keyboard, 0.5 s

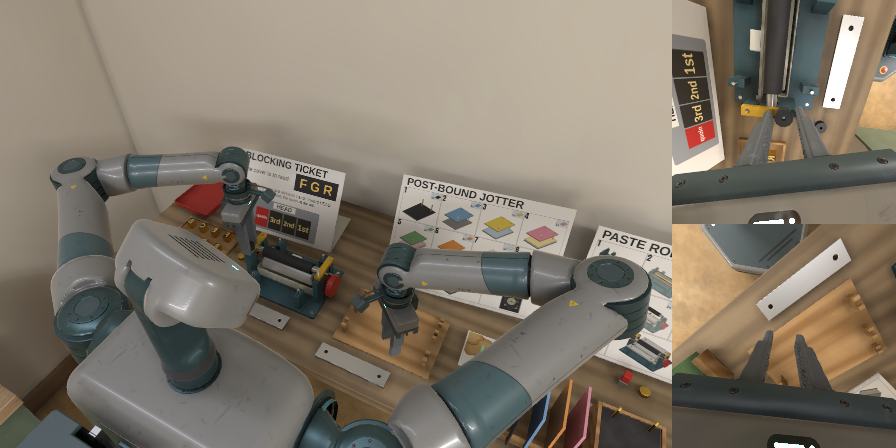R 107 908 572, 0 100 0, -30 0 95, 34. L -250 875 856, 0 100 0, -22 0 -98, 35. Base. Camera 992, -1 68 73, 100 2 0

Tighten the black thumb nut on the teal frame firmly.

L> q60
